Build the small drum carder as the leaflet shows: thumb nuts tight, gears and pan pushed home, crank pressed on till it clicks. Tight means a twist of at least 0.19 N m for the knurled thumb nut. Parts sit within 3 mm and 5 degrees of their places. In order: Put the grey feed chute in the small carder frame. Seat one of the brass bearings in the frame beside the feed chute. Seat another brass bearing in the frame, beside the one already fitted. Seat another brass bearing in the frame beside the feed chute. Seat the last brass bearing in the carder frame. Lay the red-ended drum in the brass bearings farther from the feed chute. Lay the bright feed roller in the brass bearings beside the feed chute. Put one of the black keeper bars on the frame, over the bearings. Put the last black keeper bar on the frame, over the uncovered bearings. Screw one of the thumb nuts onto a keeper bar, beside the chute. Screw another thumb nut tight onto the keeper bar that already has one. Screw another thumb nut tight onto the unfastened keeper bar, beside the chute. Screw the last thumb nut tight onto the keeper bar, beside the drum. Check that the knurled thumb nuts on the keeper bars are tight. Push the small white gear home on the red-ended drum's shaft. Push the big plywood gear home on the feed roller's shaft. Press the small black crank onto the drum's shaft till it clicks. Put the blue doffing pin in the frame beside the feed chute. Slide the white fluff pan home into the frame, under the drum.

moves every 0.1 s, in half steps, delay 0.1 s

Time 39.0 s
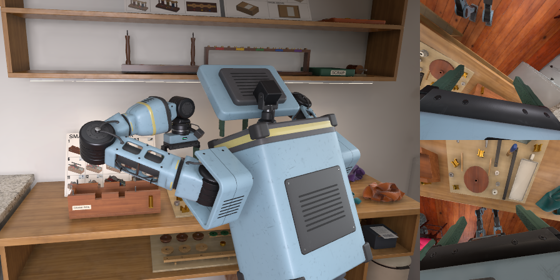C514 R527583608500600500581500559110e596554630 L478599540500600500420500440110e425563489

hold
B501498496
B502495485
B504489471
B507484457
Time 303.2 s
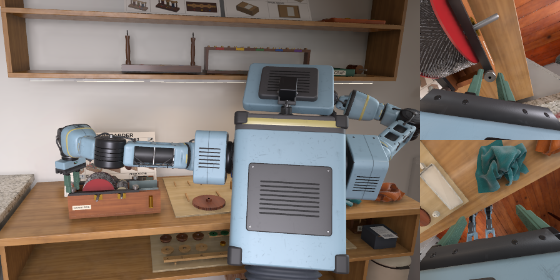C514 R624598614500600500600500491110e692562581 L370634573501600501469501405031e424579519

L500500500502398500500
L500500498500396500500
L500500500500396500500
L500500500500396500500e500500500
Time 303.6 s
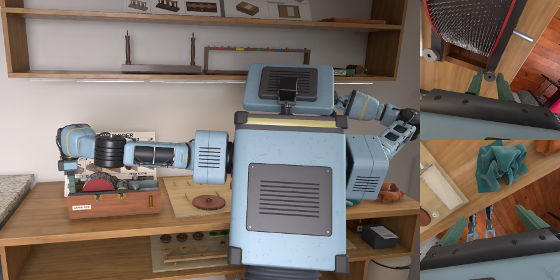C514 R624598614500600501600500491110e692562581 L370634573500600501536501407031e424578519

L500500500502396500500
L500502500502396500500
L500500500500396500500
L500500500500396500500
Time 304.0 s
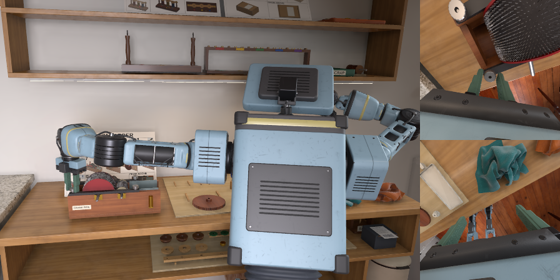C514 R624598614500600500600500491110e692562581 L370634573500600501595501469031e425577519

L500500500502404500500
L500500500502440500500e501504496
L500500500500480500500
hold
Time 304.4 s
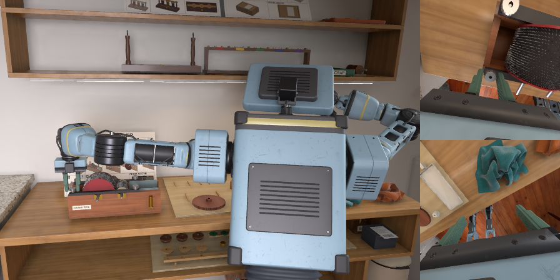C514 R624598614500600501600500491110e692562581 L370634573499600502597500524031e425576519

L500500500500500500489
hold
hold
hold
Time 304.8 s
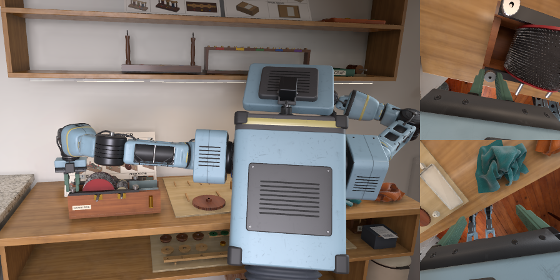C514 R624598614500600500600500491110e692562581 L370634573499600502597500525025e425577519

L500500500500506500500
L500500500500542500495
L500500500500582500500
L500500500500598500500
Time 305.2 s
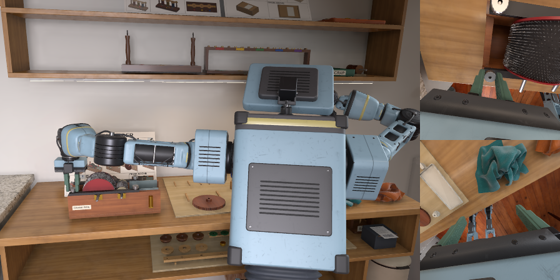C514 R624598614500600500600500491110e692562581 L370634573500600502600500502024e425577519

L500500500498600500500
L500500500498602500500
L500500500500602500500e498510500
L500500500500602500500
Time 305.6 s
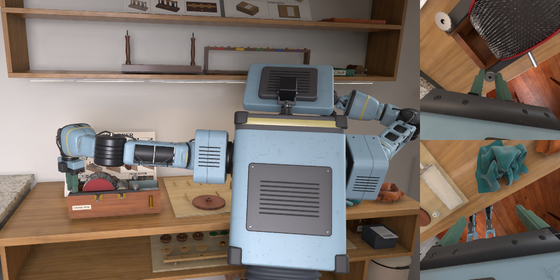C514 R624598614500600500600500491110e692562581 L370634574500600502574501433024e425577519

L500500500500602500500
L500500500500600500500
L500500500498602502500
L500500500498602502500e500508500
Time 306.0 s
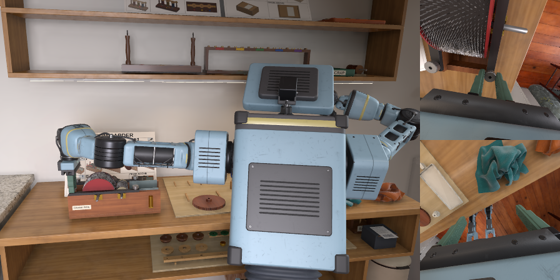C514 R624598614500600500600500491110e692562581 L370634574500600502506502400024e424579519

L500500500500602500500
L500500500498602500500
L500500498498602500500
L500500498498602500500
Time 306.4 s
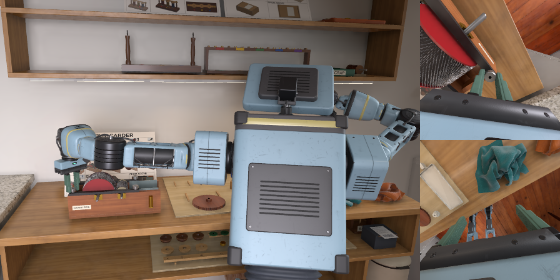C514 R624598614500600500600500491110e692562581 L370634574500600501434501425024e424580519

L500500498498600500500e500510498
L500500498500600500500
L500500500500602500500
L500500498498602500500
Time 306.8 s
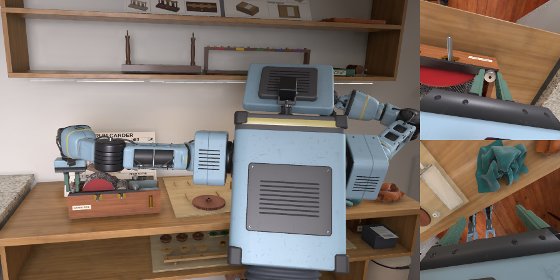C514 R624598614500600500600500491110e692562581 L370634574500600501402500482024e424581519

L500500498498602502500
L498500498500602502500
L498500500500602500500e500506500
L498500500498602500500
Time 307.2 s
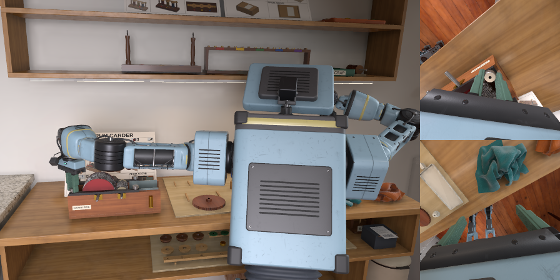C514 R624598614500600500600500491110e692562581 L370634574500600501423499563024e424581519

L498500500498602502490
L498500500500602502500
L498500500500602500500e500506498
L498500500500602500500
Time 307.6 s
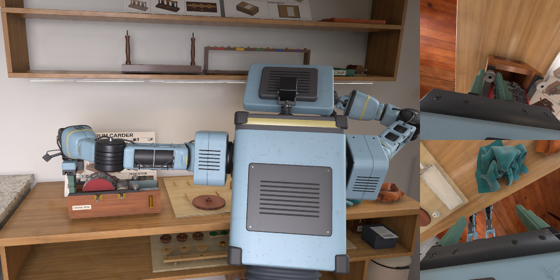C514 R624598614500600500600500491110e692562581 L370634574499600501489499599024e424581519

L498500500500594500500
L498500500500558502500
L498500500500520502500
hold
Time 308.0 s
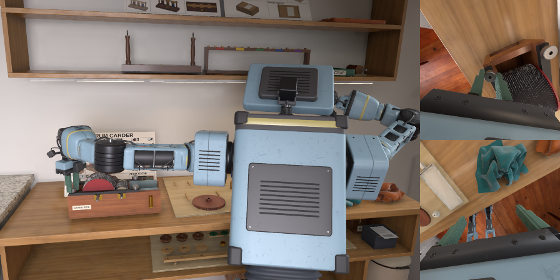C514 R624598614500600500600500491110e692562581 L370634573499600501541499591024e424582518

hold
L498500500500500500515
L498500500500500500506
hold
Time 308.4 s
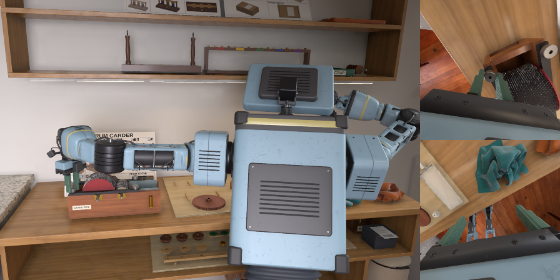C514 R624598614500600500600500491110e692562581 L370634573499600501543499590032e424582518

hold
L502498502500492500500
L502500500500456500500
L500500500500418500500e500504500
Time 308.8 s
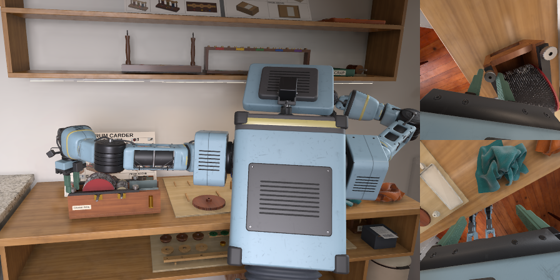C514 R624598614500600500600500491110e692562581 L370634573499600501537499593030e424582518

L500500500500402500500
L500500500502398500500
L500500500502398500500
L500500500502398498500
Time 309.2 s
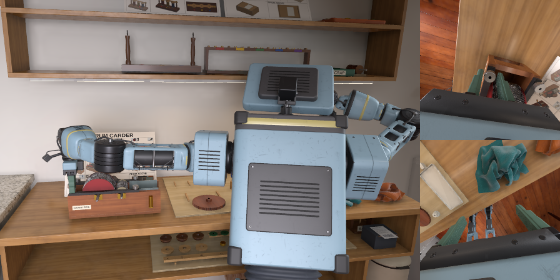C514 R624598614500600500600500491110e692562581 L370634573499600501464499593030e424582518

L500500500502396498500
L500500500500398500500e500502500
L500500500500398500500
L500500502502398500500
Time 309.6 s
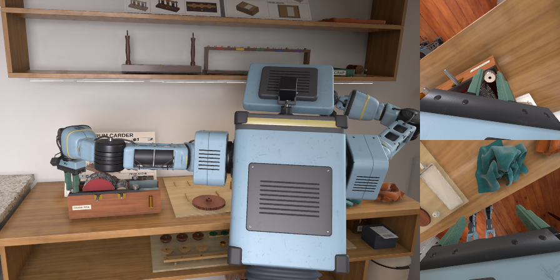C514 R624598614500600501600500491110e692562581 L370634573499600501409499542030e424581518

L500500500502396498500
L500500498502396498500
L500500500500398500500e500500502
L500500500500398500500
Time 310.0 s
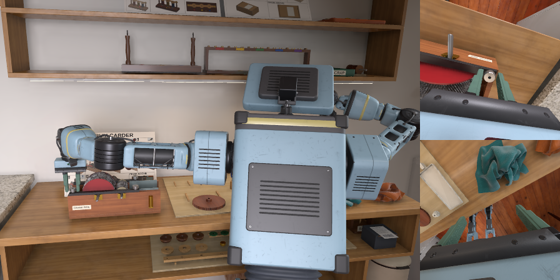C514 R624598614500600500600500491110e692562581 L370634573500600502403500475030e424580518

L500500502502398500500
L500500500502398500500
L500500500502398498500e500500500
L500500500502398498500
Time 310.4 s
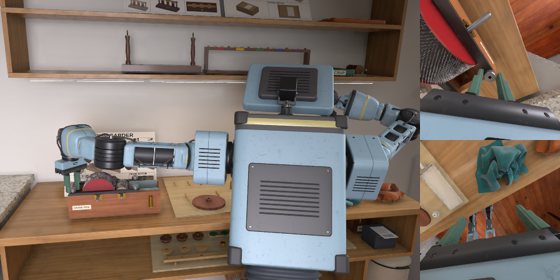C514 R624598614500600501600500491110e692562581 L370634573499600501457501410030e425579518

L500500500502398500500
L500500500500398500500
L500500500502398500500e500502498
L500500500502398500500
